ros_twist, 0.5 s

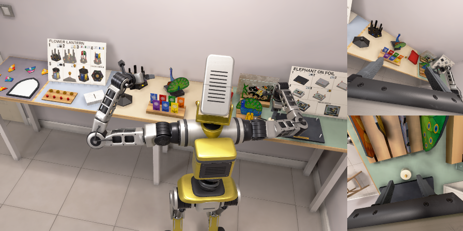R 435 -501 82, 0 0 -100, 96 -27 0, 60. L 325 308 460, 74 -45 -51, -26 -88 40, 110. Base. Camera -910 286 1376, 72 -8 -69, -9 -100 3

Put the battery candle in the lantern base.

right_twist: {linear: {x: 0.003, y: -0.002, z: -0.013}, angular: {x: 0.00, y: 0.00, z: 0.01}}
right_gripper: {position: 0.060}
left_twist: {linear: {x: 0.000, y: 0.000, z: 0.000}, angular: {x: 0.00, y: 0.00, z: 0.00}}
left_gripper: {position: 0.110}
cmd_vel: {linear: {x: 0.000, y: 0.000}, angular: {z: 0.000}}
